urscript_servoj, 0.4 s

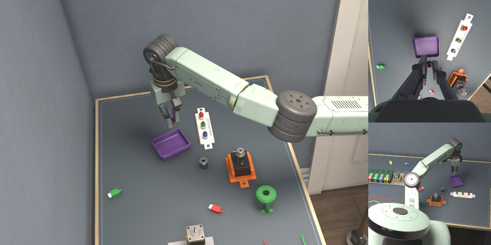R joints -14 110 92 62 71 98 -150, 819 -198 142, -1 0 -100, -98 -20 1, 12. Torso joints 586. Base. Camera 894 790 1190, -7 -67 -74, -98 19 -8
servoj([-0.2398, 1.9225, 1.6035, 1.0743, 1.2387, 1.7178, -2.6254])
rq_move(230)
set_torso([0.586])
set_base([0.000, 0.000, 0.0000])

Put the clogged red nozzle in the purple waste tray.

servoj([-0.2064, 1.8622, 1.6462, 1.0516, 1.2826, 1.6518, -2.6188])
rq_move(255)
set_base([0.000, 0.000, 0.0001])
